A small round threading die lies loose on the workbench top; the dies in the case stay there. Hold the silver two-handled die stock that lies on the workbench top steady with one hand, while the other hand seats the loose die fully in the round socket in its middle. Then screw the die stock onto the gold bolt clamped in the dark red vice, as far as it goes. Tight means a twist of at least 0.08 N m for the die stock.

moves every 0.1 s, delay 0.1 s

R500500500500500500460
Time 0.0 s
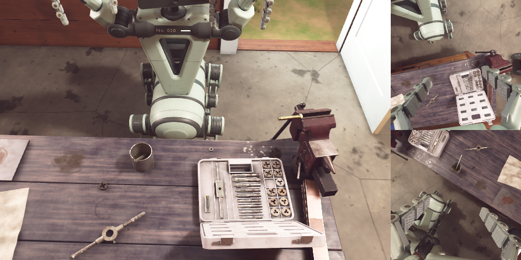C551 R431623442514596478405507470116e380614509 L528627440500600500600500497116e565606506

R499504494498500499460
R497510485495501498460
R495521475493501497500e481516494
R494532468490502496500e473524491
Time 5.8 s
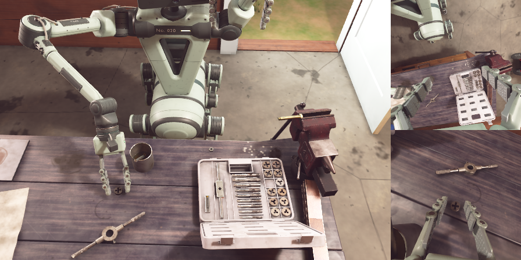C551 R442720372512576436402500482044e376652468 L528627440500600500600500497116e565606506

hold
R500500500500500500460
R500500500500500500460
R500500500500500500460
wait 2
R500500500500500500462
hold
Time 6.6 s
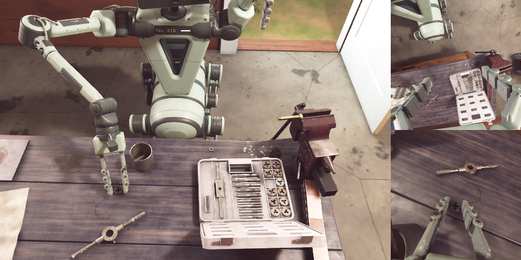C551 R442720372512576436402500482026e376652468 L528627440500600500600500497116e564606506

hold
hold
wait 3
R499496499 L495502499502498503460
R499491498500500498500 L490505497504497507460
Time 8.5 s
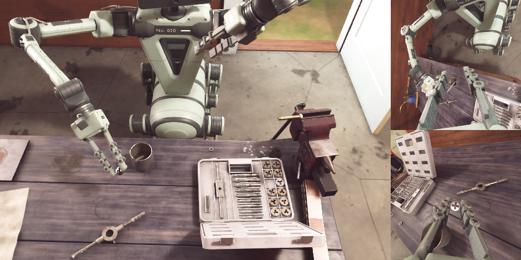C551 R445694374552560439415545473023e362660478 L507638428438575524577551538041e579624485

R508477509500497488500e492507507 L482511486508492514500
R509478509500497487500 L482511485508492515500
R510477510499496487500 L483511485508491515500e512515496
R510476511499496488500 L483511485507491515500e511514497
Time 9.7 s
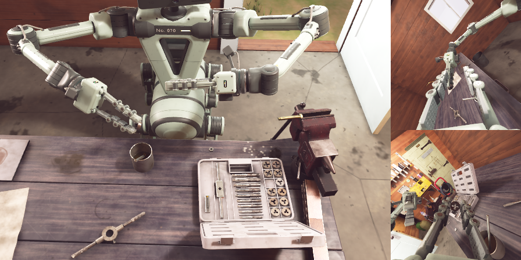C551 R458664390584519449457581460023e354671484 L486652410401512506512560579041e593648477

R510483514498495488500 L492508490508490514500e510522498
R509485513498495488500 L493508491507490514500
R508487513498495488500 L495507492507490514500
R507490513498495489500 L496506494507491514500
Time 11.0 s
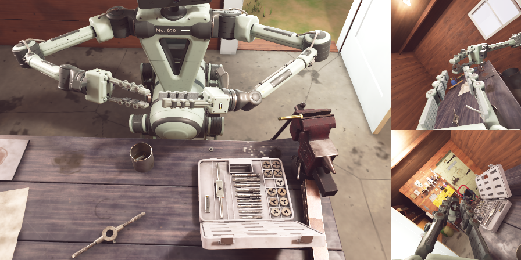C551 R465654401591491459488588453023e353686484 L481658403405477480472540587041e601669475

L485497498499501501500e491498490
L486497498
L489497498500500501500
L494498499
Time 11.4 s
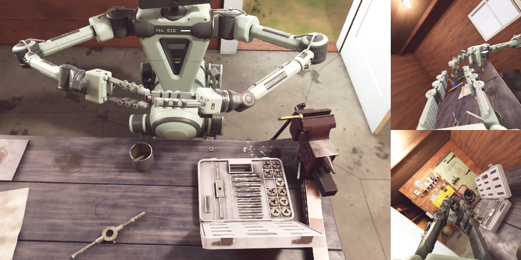C551 R465654401591491459488588453023e353686484 L476657402405475481472541587041e597669471

hold
hold
L500500500500500500460
hold
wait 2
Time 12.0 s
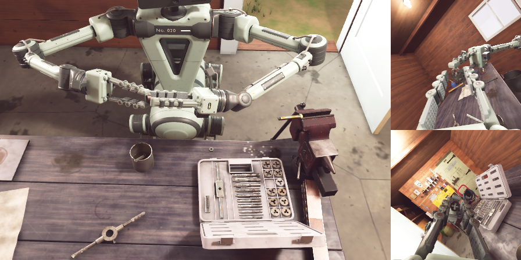C551 R465654401591491459488588453023e353686484 L474656402405475481471540587040e596669470

hold
hold
hold
hold
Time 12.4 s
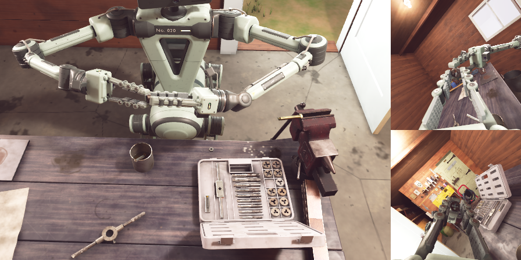C551 R465654401591491459488588453023e353686484 L474656402405475481471540587023e596669470

hold
hold
R500500500500500500513
hold
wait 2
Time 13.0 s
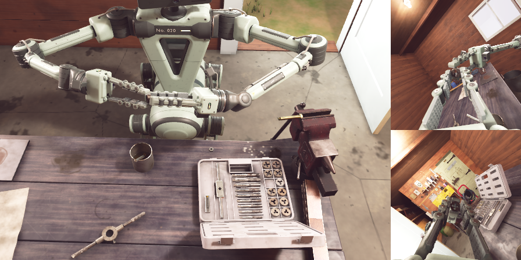C551 R465654401591491459488588453028e353686484 L474656402405475481471540587023e596669470

hold
hold
R497501498
R493504494501500502500
R490508490503502506500
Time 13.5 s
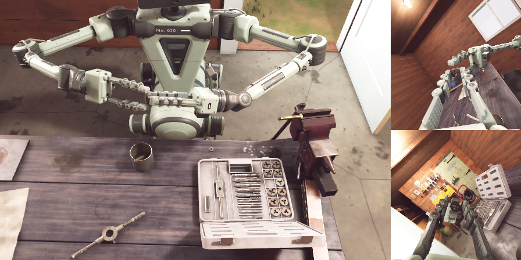C551 R464655401591491459488588453036e353686484 L474656402405475481471540587023e596669470

R487512485505504512500
R486516481506505515500
R487517479507505516500
R488520477507506516519
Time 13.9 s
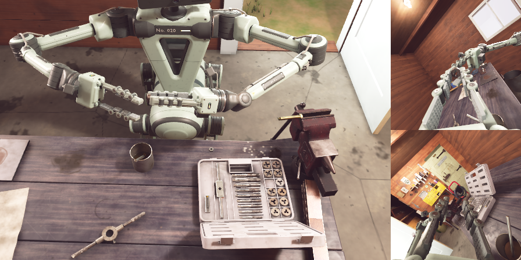C551 R459660394589508455472587460036e352678485 L474656402405475481471540587023e596669470

R489521475506506516500
R490523474506506516500
R490524473506507516500e515475488
R490525473506507516500
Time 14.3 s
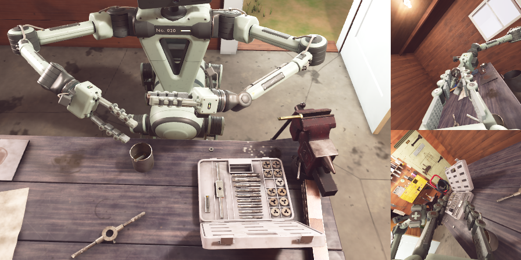C551 R454669383580533450449581472045e357669481 L474656402405475481471540587023e596669470

R491525472506507516500
R492527472506507516500
R493527472505507516500
R493525472505507516500
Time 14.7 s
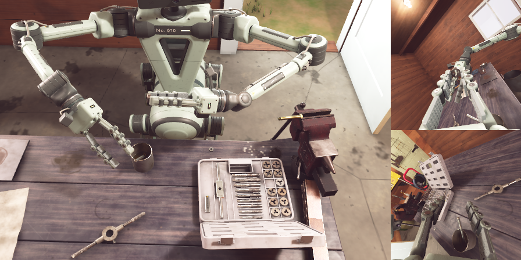C551 R450681371564556447428568485055e365660474 L474656402405475481471540587023e596669470

R493525473505507516500
R494525474505507516500
R495524475505508516500
R496523477504508516500
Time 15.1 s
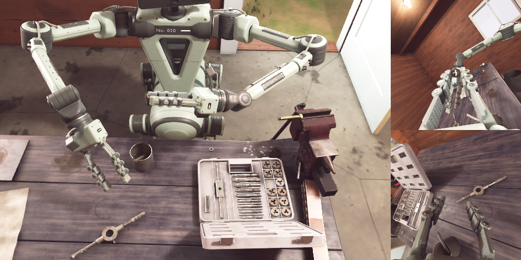C551 R446692359543573447413550498055e378655465 L474656402405475481471540587023e596669470

R496522478504507516500
R495521480504507516500
R496519482504507516500
R497517484504507516500
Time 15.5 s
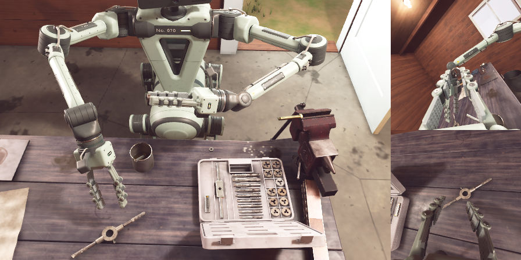C551 R444701349518584449404527511055e396653457 L474656402405475481471540587023e596669470

R497516486504508516500
R498513488503507514500
R499511491502505511500
R499508494501503507500
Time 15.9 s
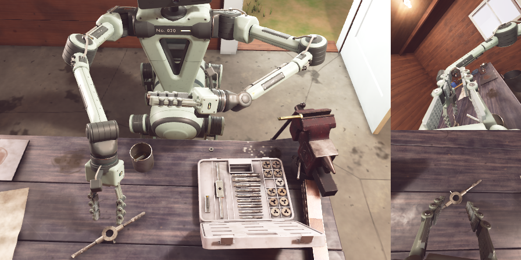C551 R442708343492589454403503523055e416657450 L474656402405475481471540587023e596669470

hold
hold
hold
hold
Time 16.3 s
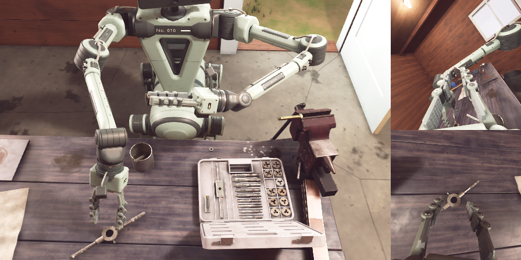C551 R441710341486588455403497525055e422660449 L474656402405475481471540587023e596669470

hold
R501509496
R501518493
R501523494
R500520496500500500500
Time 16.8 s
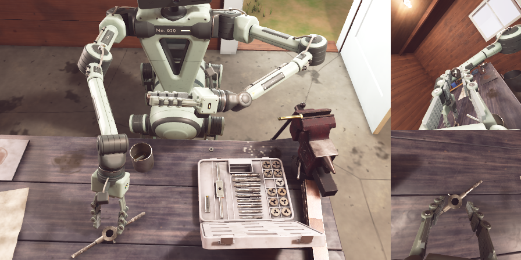C551 R442715339486588456403497525055e424663448 L474656402405475481471540587023e596669470

R500514499
R500508500
hold
R500500500
